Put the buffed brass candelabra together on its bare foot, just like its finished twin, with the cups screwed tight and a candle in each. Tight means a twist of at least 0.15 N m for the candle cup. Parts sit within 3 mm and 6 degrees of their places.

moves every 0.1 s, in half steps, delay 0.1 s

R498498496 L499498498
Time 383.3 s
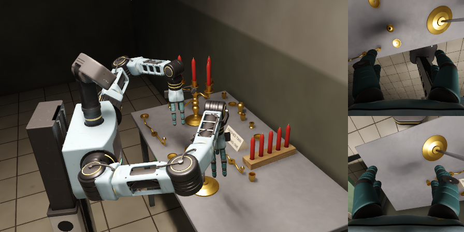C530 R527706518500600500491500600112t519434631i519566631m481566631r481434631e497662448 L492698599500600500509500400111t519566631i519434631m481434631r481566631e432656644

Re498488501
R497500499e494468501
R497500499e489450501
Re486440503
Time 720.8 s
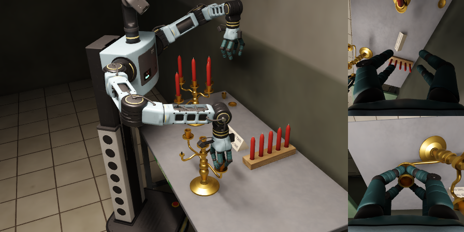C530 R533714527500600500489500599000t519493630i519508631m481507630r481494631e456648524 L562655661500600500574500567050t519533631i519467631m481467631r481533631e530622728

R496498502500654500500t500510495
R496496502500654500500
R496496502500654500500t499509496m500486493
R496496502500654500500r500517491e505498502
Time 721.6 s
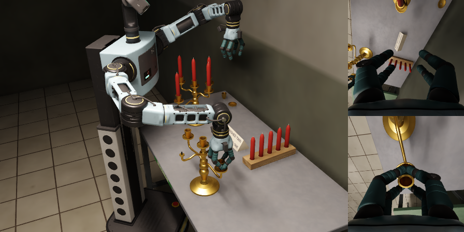C530 R532714527500600500600500506000t519495629i519507630m481505629r481497630e456649524 L562655661500600500574500567050t519533631i519467631m481467631r481533631e530622728

R498496501500654500500e501498502
R498496501500656500500
R498496501500656500500
R498496501500654500500
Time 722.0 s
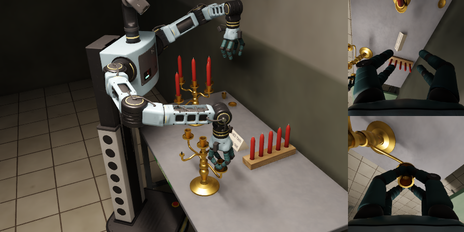C530 R532714527500600500573500432000t519494629i519507630m481505629r481497630e456649524 L562655661500600500574500567050t519533631i519467631m481467631r481533631e530622728

R498496501500654500500e505500502
R499496503500654500500
R499496503499654498500
R499496503500654500500
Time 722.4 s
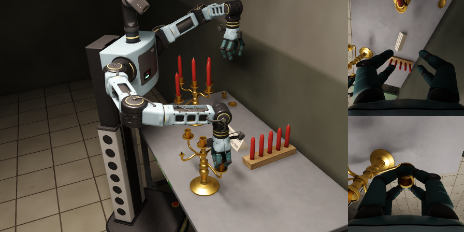C530 R532714527500600500500500400000t519494629i519507630m481505629r481497630e456649524 L562655661500600500574500567050t519533631i519467631m481467631r481533631e530622728

R498496501500654500500e503498501
R498496501500654500500
R498496501500648500500
R498496501500610500500
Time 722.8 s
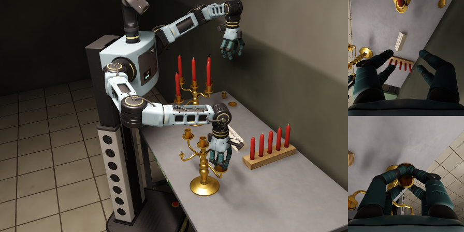C530 R532714527500600500428500431000t519494629i519507630m481505629r481497630e456649524 L562655661500600500574500567050t519533631i519467631m481467631r481533631e530622728

hold
hold
R498496501500510500500
hold
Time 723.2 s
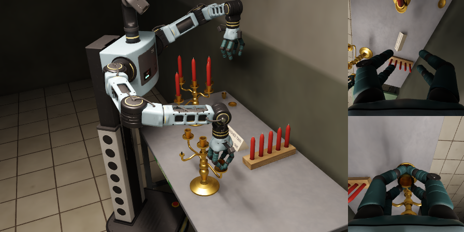C530 R532714527500600500407501462000t519494629i519507630m481505629r481497630e456649524 L562655661500600500574500567050t519533631i519467631m481467631r481533631e530622728

hold
hold
R498496501500496500500i500482491
R498496501500490500500t499504497i500489494m500492495r500509494
R498496501500474500500t499494501i500502499m500504500r500495499
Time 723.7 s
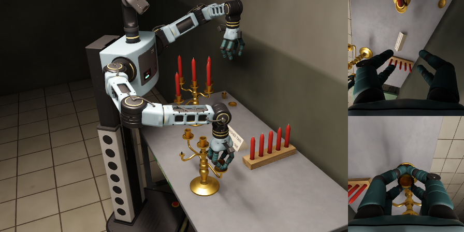C530 R532714527500600500407500462000t519494629i519507630m481505629r481497630e456649524 L562655661500600500574500567050t519533631i519467631m481467631r481533631e530622728

R498496501500452500500t499488502i500510501m500513502r500486501
R498496501500418500500t499487502i500512501m500514502r500485501
R498496501500388500500t499489501i500511501m500514502r500486501e508494502
R498498501500366500500t500496500i500506500m500507501r500492500
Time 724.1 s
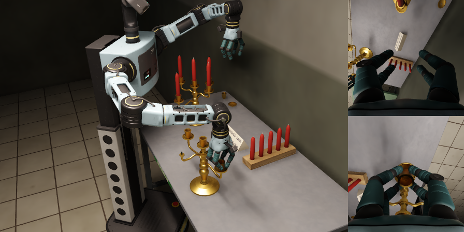C530 R532714527500600500421500439018t519482631i519516631m481516631r481484631e456649524 L562655662500600500574500567050t519533631i519467631m481467631r481533631e530622728

R498498501499354498500t501500500i500501500m500501500r500499500
R498498501499350498500t500502500
R496500502499348498500
R496500502499348498500e507496501
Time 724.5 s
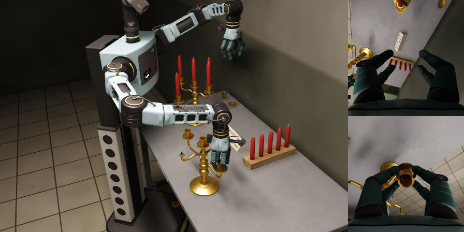C530 R533714527500600500484500401022t519481631i519519631m481519631r481481631e456649524 L562655661500600500574500567050t519533631i519467631m481467631r481533631e530622728

R498500501500348500500
R498498501500348500500
R498498501500348500500
R498498501500348500500
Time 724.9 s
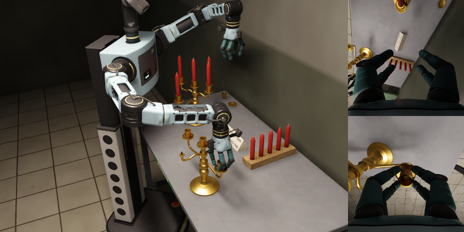C530 R533714527500600500560500420021t518482631i519519631m481519631r481481631e456648524 L562655662500600500574500567050t519533631i519467631m481467631r481533631e530622728

R498498501499348498500e505500502
R498498501499350498500
R496498502500350500500
R496500502500348500500
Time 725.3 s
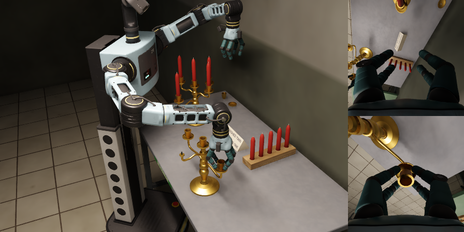C530 R533714527501600500599499488021t518482631i519519631m481519631r481481631e456649524 L562655661500600500574500567050t519533631i519467631m481467631r481533631e530622728

R496500502500348500500e505496502
R498500501500348500500
R498498501499348498500
R498498501499348498500
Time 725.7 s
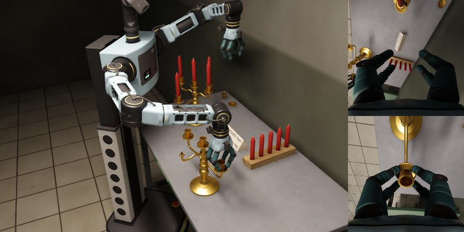C530 R532714527500600500578500563021t518482631i519519631m481519631r481481631e456648524 L562655661500600500574500567050t519533631i519467631m481467631r481533631e530622728

R498498501499348498500
R498498501500348500500e504498503
R498498501498350501500
R498498501498350501500
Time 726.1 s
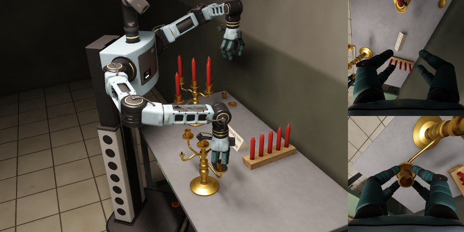C530 R532714527500600501509499600021t518482631i519519631m481519631r481481631e456648524 L562655661500600500574500567050t519533631i519467631m481467631r481533631e530621728

R498498501499348498500
R498498501499348498500e500496500
R496498502499348498500
R498498501499348498500
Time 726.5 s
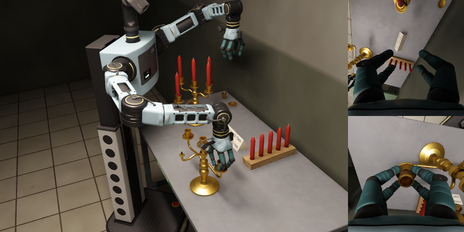C530 R532714527500600500435500576021t518482631i519519631m481519631r481481631e456648524 L562655662500600500574500567050t519533631i519467631m481467631r481533631e530622728

R498498501500356500500
R499498503500392500500
hold
hold
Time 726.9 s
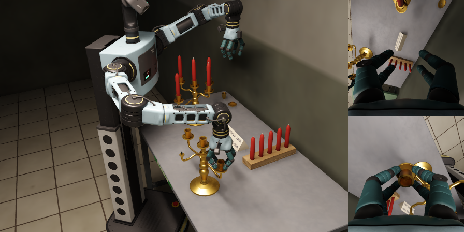C530 R533714527500600500401500516021t518482631i519519631m481519631r481481631e456648524 L562655661500600500574500567050t519533631i519467631m481467631r481533631e530622728

hold
hold
hold
R498500501500502500500t500505500i500495500m500495500r500505500
R498500501500504500500
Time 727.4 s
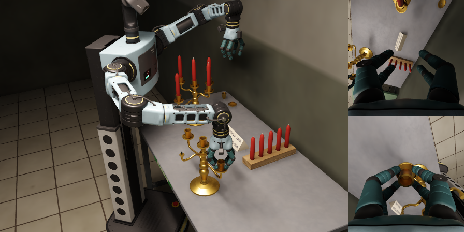C530 R533714527500600500400500509021t518482631i519519631m481519631r481481631e456648524 L562655661500600500574500567050t519533631i519467631m481467631r481533631e530622728

R498498501500508500500t500505500i500495500m500495500r500505500
R498498501500510500500t500505500i500495500m500495500r500505500
R498498501500516500500t500505500i500495500m500495500r500505500
R496498502500526500500t500501500i500495500m500495500r500505500e505494502
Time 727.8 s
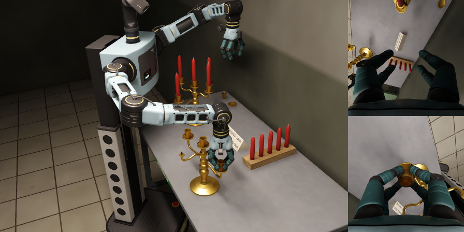C530 R533714527500600500401500513008t518488631i519513631m481513631r481487631e456648524 L562655661500600500574500567050t519533631i519467631m481467631r481533631e530622728

R496498502500562500500t500499500i500497500m500495500r500505500
R496498502500600500500i500500499m500494500r500500499
R498500501500630500500m500494500r500499500
R498498501500646500500t500506498i500492497m500493497r500507497
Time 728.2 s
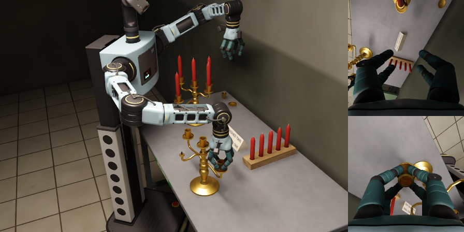C530 R532714527500600500411500545007t518488632i519510631m481509632r481490631e456648524 L562655662500600500574500567050t519533631i519467631m481467631r481533631e530621728

R498500501500650500500t500511496i500484494m500488493r500515494e505500502
R498498501500654500500t500514494i500479490m500482489r500521490
R498498501500654500500i500482491
R498498501500654500500i500482491m500482490
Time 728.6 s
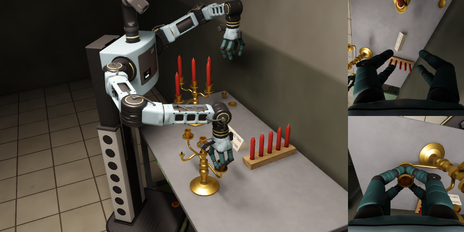C530 R532714527500600500469500595000t519493630i519506630m481506630r481494630e456648524 L562655661500600500574500567050t519533631i519467631m481467631r481533631e530621728

R497496499501654502500e508498502
R497496499501654502500t499508496
R497496499501654502500
R497496499500654500500
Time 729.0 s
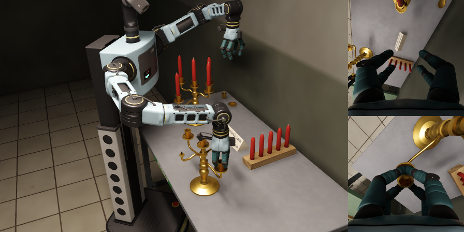C530 R533714527500600500548500588000t519495629i519504630m481506630r481494630e456648524 L562655662500600500574500567050t519533631i519467631m481467631r481533631e530622728

R496496500500654500500
R496496500500654500500e503498501
R496496500500654500500
R496496502500654500500
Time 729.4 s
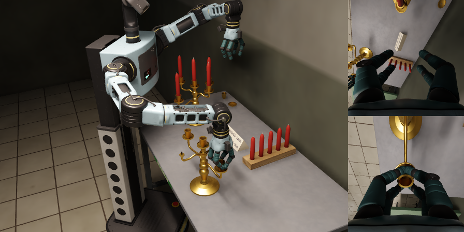C530 R533714527500600500597500526000t519495629i519504630m481506630r481494630e456648524 L562655661500600500574500567050t519533631i519467631m481467631r481533631e530622728

R496496502500656500500
R496496502502656499500
R496496502502654499500e505500502
R496496502502654499500
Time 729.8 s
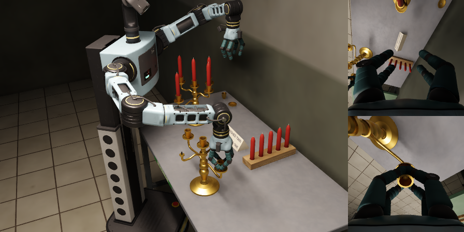C530 R533714527500600500585500447000t519495629i519504630m481506630r481494630e456649524 L562655661500600500574500567050t519533631i519467631m481467631r481533631e530622728

R496496502500654500500
R496496502500654500500
R497496504500654500500e505496502
R497496504500654500500
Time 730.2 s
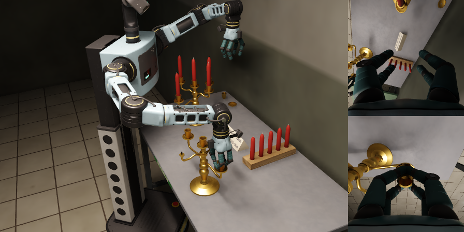C530 R533714527500600500521500402000t519495629i519504630m481506630r481494630e456649524 L562655661500600500574500567050t519533631i519467631m481467631r481533631e530622728

R497496504500654500500
R497496504500654500500
R497496504500654500500
R499496503499648498500
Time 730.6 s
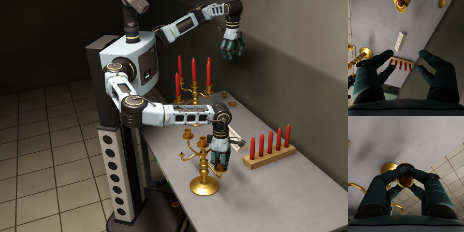C530 R532714527500600500443500418000t519495629i519504630m481506630r481494630e456649524 L562655661500600500574500567050t519533631i519467631m481467631r481533631e530622728

R499496503499610498500
hold
R499496503500528500500
hold
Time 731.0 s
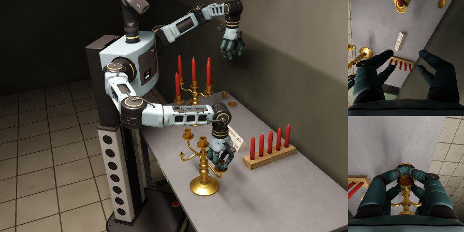C530 R532714527500600500408500461000t519495629i519504630m481506630r481494630e456650524 L562655661500600500574500567050t519533631i519467631m481467631r481533631e530622728

hold
hold
R499494503499496498500i500485492
R499496503499490498500t499502498i500492495m500489494r500510494e507490501
